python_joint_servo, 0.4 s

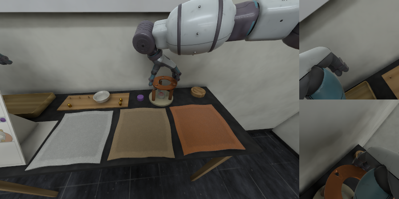R joints 147 31 -107 106 84 -107 145, 741 -123 113, 4 5 -100, 26 -97 -4, 119, tips 22 -13 151, 30 136 148, 6 136 152. L joints 79 68 0 105 71 -101 15, 659 557 259, 0 0 -100, -100 0 0, 119, tips 21 13 152, 30 -130 154, 6 -130 154. Torso joints 280. Base. Head -5 42. Camera 262 -7 415, 74 -6 -67, -9 -100 0
right.servo_j([2.566, 0.540, -1.872, 1.843, 1.465, -1.865, 2.539])
right.gripper.move(0.119)
right.move_thumb(0.022, -0.013, 0.151)
right.move_index(0.030, 0.136, 0.148)
right.move_middle(0.006, 0.136, 0.152)
left.servo_j([1.383, 1.195, -0.002, 1.841, 1.234, -1.770, 0.258])
left.gripper.move(0.119)
left.move_thumb(0.021, 0.013, 0.152)
left.move_index(0.030, -0.130, 0.154)
left.move_middle(0.006, -0.130, 0.154)
torso.move(0.280)
base.move(0.000, 0.000, 0.000)
head.move(-0.087, 0.733)

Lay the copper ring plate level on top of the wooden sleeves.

right.servo_j([2.562, 0.523, -1.865, 1.835, 1.471, -1.871, 2.548])
right.gripper.move(0.113)
right.move_thumb(0.019, 0.000, 0.153)
right.move_index(0.030, 0.129, 0.150)
right.move_middle(0.007, 0.121, 0.154)
left.servo_j([1.378, 1.195, 0.001, 1.843, 1.234, -1.769, 0.258])
